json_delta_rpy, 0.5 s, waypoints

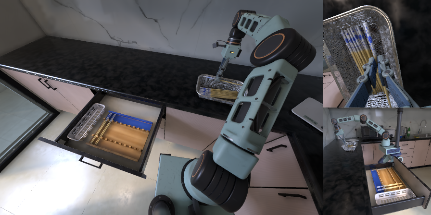R 583 -128 914, -26 4 -97, 95 -15 -26, 6. Base. Camera -8 145 1349, 58 8 -81, 14 -99 0

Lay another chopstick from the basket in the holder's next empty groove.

{"arm": {"position": {"x": 19.1, "y": -77.6, "z": 38.9}, "rotation": {"roll": -2.2, "pitch": -14.4, "yaw": 0.2}, "grip": 0.00}, "base": {"forward": -0.1, "left": -0.1, "turn_left": 0.0}}
